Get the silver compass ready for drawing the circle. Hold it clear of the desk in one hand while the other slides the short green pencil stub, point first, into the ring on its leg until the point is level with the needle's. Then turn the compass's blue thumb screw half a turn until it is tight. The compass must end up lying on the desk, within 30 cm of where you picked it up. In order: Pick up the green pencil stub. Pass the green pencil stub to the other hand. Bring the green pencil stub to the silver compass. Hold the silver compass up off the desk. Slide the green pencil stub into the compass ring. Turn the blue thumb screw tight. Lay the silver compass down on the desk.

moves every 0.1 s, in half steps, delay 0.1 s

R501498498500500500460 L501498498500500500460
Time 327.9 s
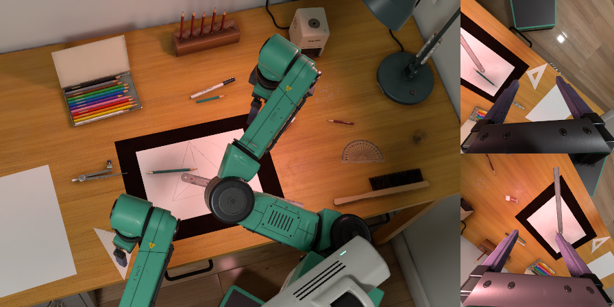C568 R553831412500600500452500412080e532796345 L485848333500600500452500412080e485792258

R496510507501494503460 L504500506504502497460
R489528521500486504460 L508504520511504492460
R479548537500478504460 L513506533518504487467
R473564549501470507478 L516508544524506483500
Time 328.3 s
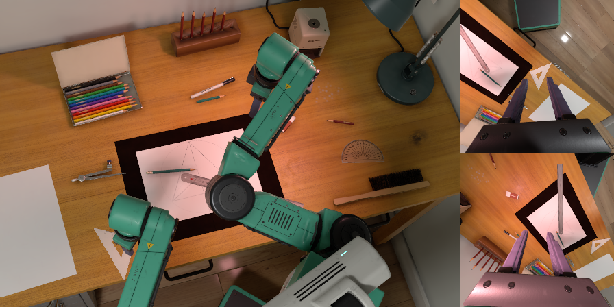C568 R551835415498600499458499409039e532797346 L486848336504600505450506413027e485793258

R471572555502466510500 L518510549528508480500
R470574556504464511500 L519508552530508479500
R470574556504464511500 L520506550530508479500
R471574555504466511500 L518506549529508479500
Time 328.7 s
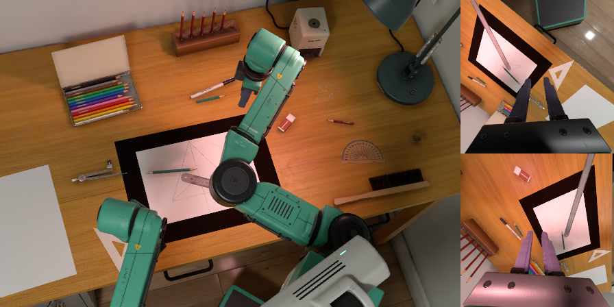C568 R545851427492600498482497402018e534802354 L490851347519595524448530420026e484799258

R471574555504466511500 L518506549529506479500
R470574556504464511500 L520506550528506480500
R470574556504464511500 L519506547528508480500e501534512
R470572556505466512500 L519506547528508480500e504536511
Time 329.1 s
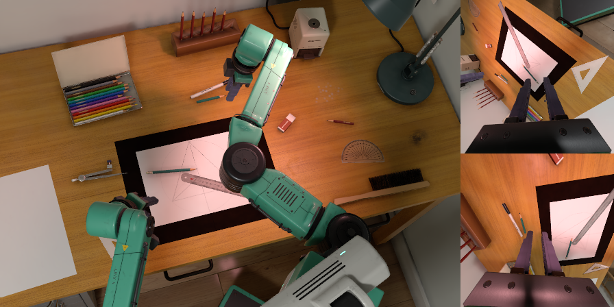C568 R538867439486599495508497400018e540808365 L493852358535585541451553431026e483806259

R472564551504470511500 L519504547530506479500e505540516
R478554540504474509500 L519504547530508479500e509542522
R486532524504484506500 L517504546529508479500e513538527
R493512510 L518504545528506480500e516540530
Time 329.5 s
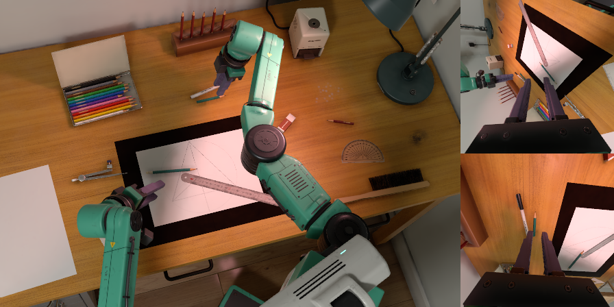C568 R533880449482598493529499404018e552814378 L497854369549568554457573448026e484814263

L516502539527506482500
L513500531521506484500
L508500520513504491500
L504500506506500496500
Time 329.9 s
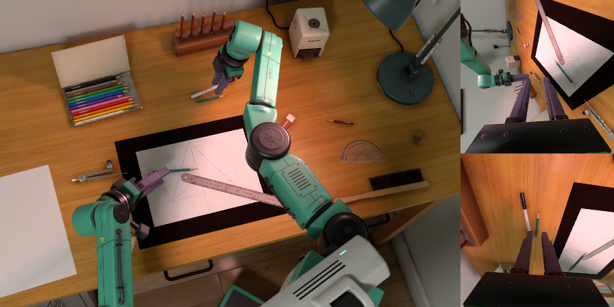C568 R532881450481598494530500405018e555815380 L500854378560551562465586463026e488822269

hold
hold
hold
hold
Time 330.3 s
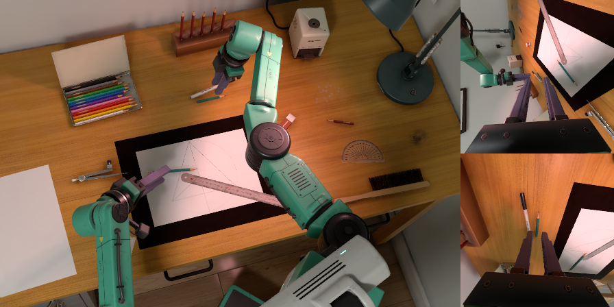C568 R532881450481598494530500405018e555815380 L500855378560550563466587464026e489823270

L502496496
R504496493
R504494493 L503496495
hold
hold
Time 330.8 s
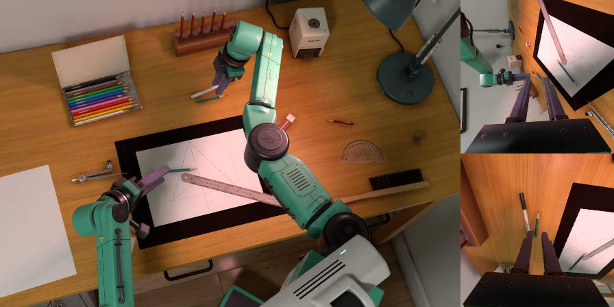C568 R532881450480598494530500405018e554815379 L500854378560550563466587464026e488823269

hold
R502516496
R500536496
R500546496501498503500
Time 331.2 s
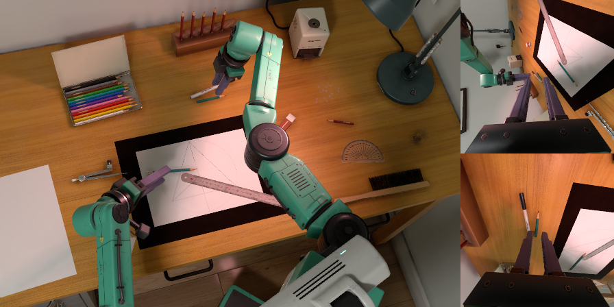C568 R532882450481598494530500405018e555816379 L500854378560550563466587464026e488823269

R500548496
R500540496
R500532496
R502520496
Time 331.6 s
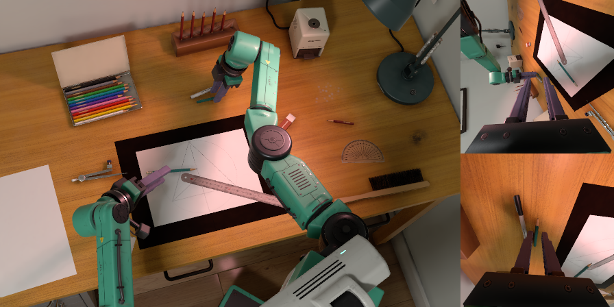C568 R532893449480598493531500405018e558822381 L500854378560550563466587464026e488823269

R502512496
hold
R502500496
L501498498
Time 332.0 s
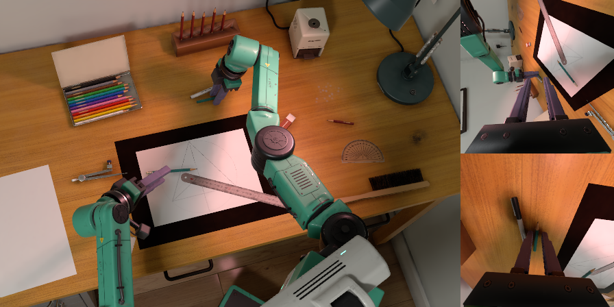C568 R532896449479598494531500405018e559822381 L500854378560550563466587464026e488823269

R502500496500500500497
hold
hold
R502500496501500498497
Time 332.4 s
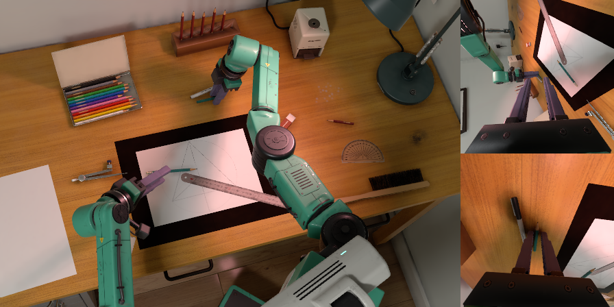C568 R532896449479598493531500405015e559823381 L500854378560550563466587464026e489823269

hold
R501500498500500500497
hold
R502500496500500500497
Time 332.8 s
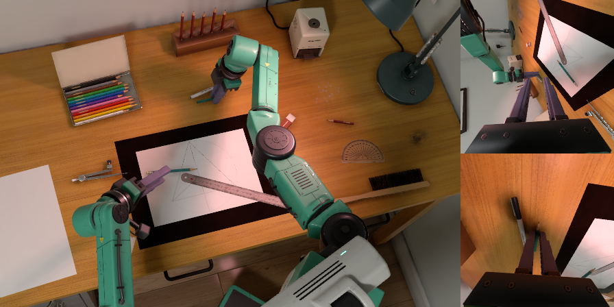C568 R532896449480598493531500405010e560823381 L500854378560550563466587464026e489823269

hold
hold
hold
R502500496500500500497
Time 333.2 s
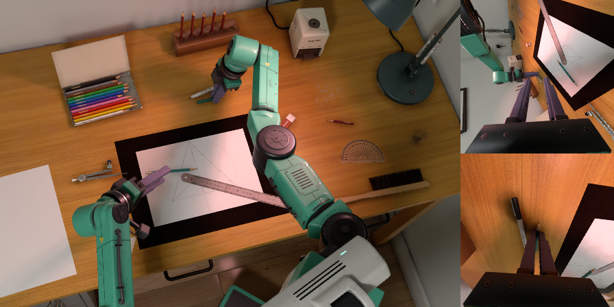C568 R532896449480598493531500405007e560823381 L500854378560550563466587464026e489823269

hold
hold
R502490496
R500478496
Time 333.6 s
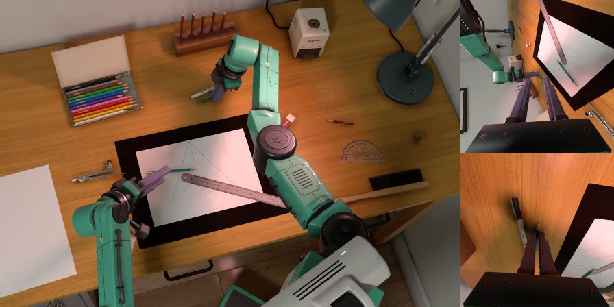C568 R532896449480598493531500405006e560823382 L500854378560550563466587464026e489823269

R500456496
R500440491502498501500
R494434481503488504500
R487438471501478507500
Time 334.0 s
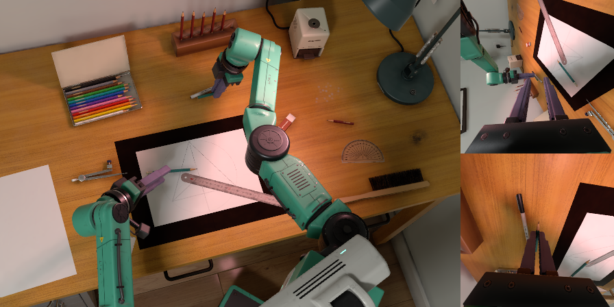C568 R531885448479598494534501406006e553817378 L500854378560550563466587464026e488823269

R482456464502470510500
R481474462503466513500
R479484461503466513500
R479486461501466512500
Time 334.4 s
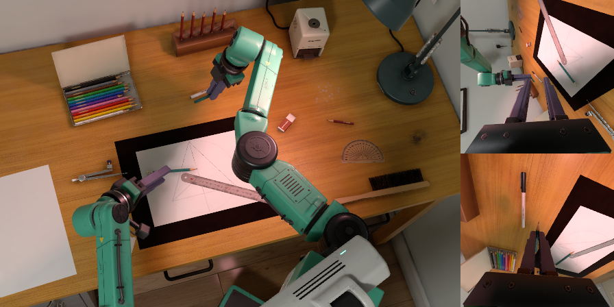C568 R528878442473596491552506415006e548814374 L500854378560550563466587464026e488823269

R479486461501466512500
R479486461503466513500
R479484461503464513500
R480484459503464513500
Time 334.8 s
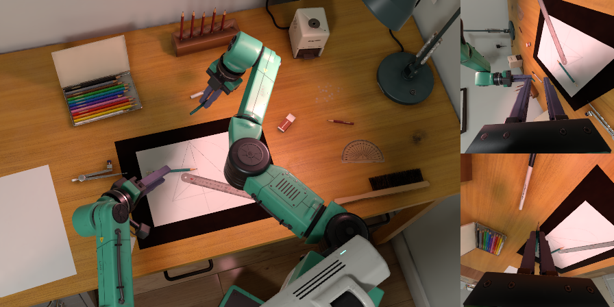C568 R523876434468593485571513431006e543813369 L500854378560550563466587464026e489823269

R480484459503466513500
R479486461501466512500
R481486462502466510500
R482486460504466511500
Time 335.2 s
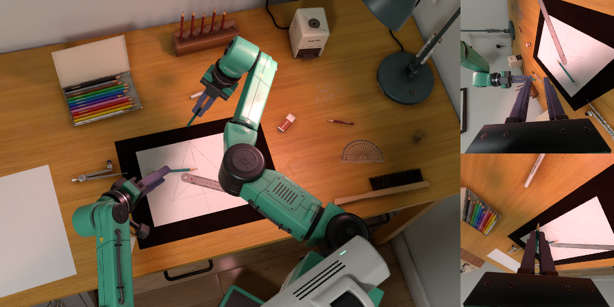C568 R518873425464591477586522454006e540812364 L500854378560550563466587464026e489823269

R480484459503466513500
R480484459503464513500e491484491
R482484460503464513500e495474493 Le502500505
R483484462503466513500e496472491
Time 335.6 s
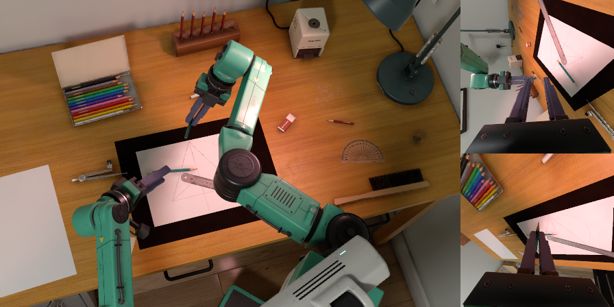C568 R514870418463588471592531476006e538810361 L500854378560550563466587464026e489823269

R483486462503466513500e497472492
R482486460501466512500e499472493
R482484460501466512500e499476493
R482484460503464513500e499476493
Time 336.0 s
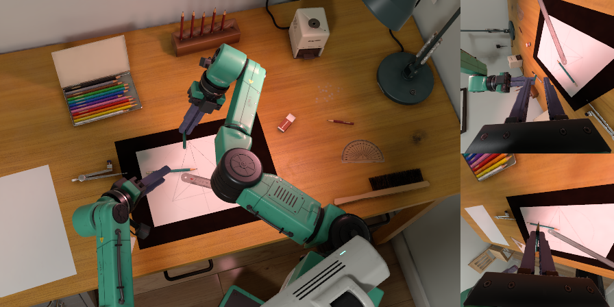C568 R510868410463585463592539500006e537803359 L500854378560550563466587464026e489823269

R482484460503464513500e501474494
R484484461504466511500e502472496
R484484461504466511500e503472495
R484486461503466513500e504476497
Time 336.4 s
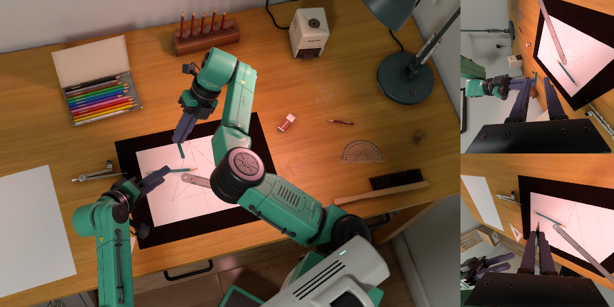C568 R506865402467583456585547524006e536797357 L500854378560550563466587464026e489823269

R484486461503466513500e501484494
R484484461503466513500
R484484461503466513500e499490493
R484486461503466513500e504482497
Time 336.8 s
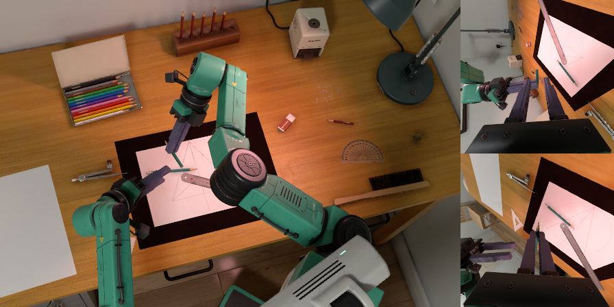C568 R503862394471581450571554546006e536793354 L500854378560550563466587464026e489823269

R487488467502470510500
R490490475501478507500
R496492487500488504500
R499496493
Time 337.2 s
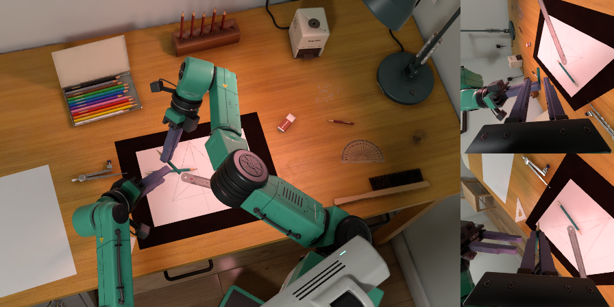C568 R500860388476580445557557559006e536790353 L500854378560550563466587464026e489823269

hold
hold
L516512513500500500495
L530526526
L532526529
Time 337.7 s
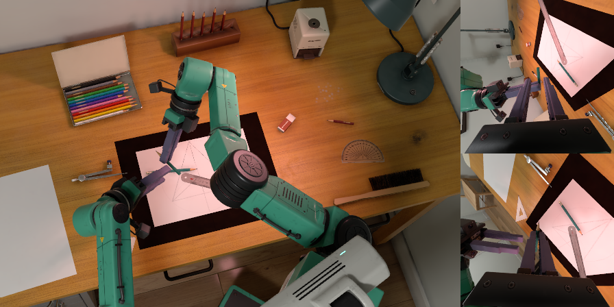C568 R500860388476580445557557559006e536790353 L502856380560550562466587464026e490824272

L525518521502500501500
L513508509
hold
hold
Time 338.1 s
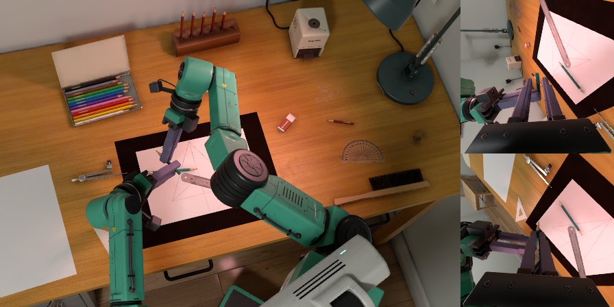C568 R500860388476580445557558559006e536790353 L506860384560550562465587464021e492825275

L500498496499500502495
hold
L503498499500500500500
L504498497500500500495
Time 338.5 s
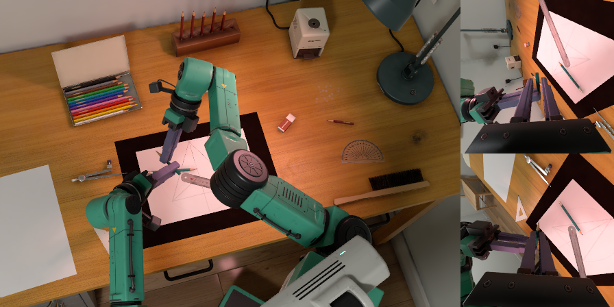C568 R500860388476580445557557559006e536790353 L506860384560550562465586464016e492825275

L502498496
L500498496500500500497
hold
R501498498 L501496498501500498497
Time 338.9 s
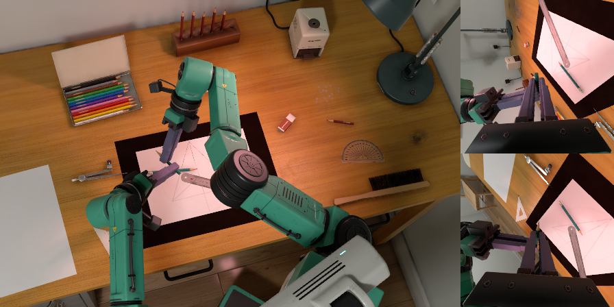C568 R500860388476580445557558559006e536790353 L506860384560551562465586464008e492825275

hold
hold
L502498496
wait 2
R502498496502500501518
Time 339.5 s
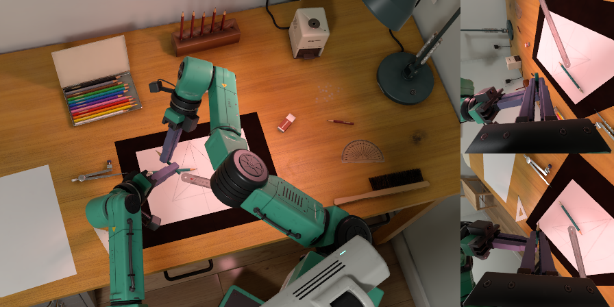C568 R500860388476580445557557559006e536790353 L506860384560550562465587464007e493825275

hold
hold
hold
hold
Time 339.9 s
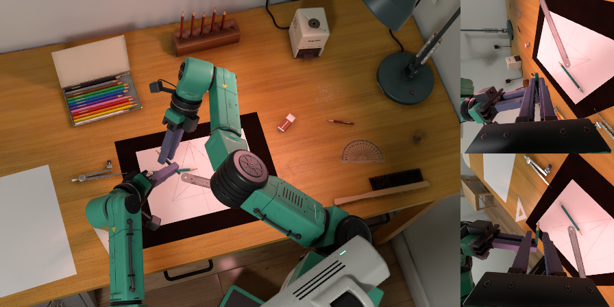C568 R500860388476580446557557559024e536790352 L506860384560550562465587464007e493825275

hold
R502494501500500500512
R505484507
R510470516
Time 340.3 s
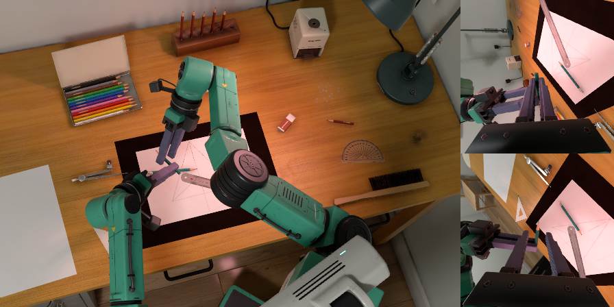C568 R500859389476580445557557559036e536790353 L506860384560550562465587464007e493825275

R512456526498502499500
R505458527497510496500
R491474518492522494500
R475494505488530492500 L500494482498502504500
